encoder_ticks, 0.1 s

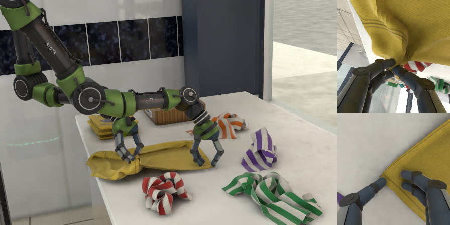R joints -8 22 63 -33 -60 -122, 643 -200 18, 0 0 -100, -77 64 0, 26, tips 0 -22 145, 12 21 147, -12 21 146. L joints -49 -4 98 -15 -46 -94, 380 -194 79, 0 -72 -69, 96 18 -19, 0, tips 0 5 146, 12 -6 146, -12 -5 147. Torso joints 722. Base. Camera 137 -1485 644, 27 91 -30, 95 -30 -5
1962,2294,2769,1668,1368,659,26,0,-22,145,12,21,147,-12,21,146,1489,1998,3158,1880,1528,982,0,0,5,146,12,-6,146,-12,-5,147,722,0,0,2048

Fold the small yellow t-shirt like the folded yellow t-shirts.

1963,2294,2770,1669,1367,658,26,0,-23,145,12,21,147,-12,21,146,1491,1999,3156,1881,1529,980,0,0,-21,130,12,12,137,-12,16,136,721,0,0,2048
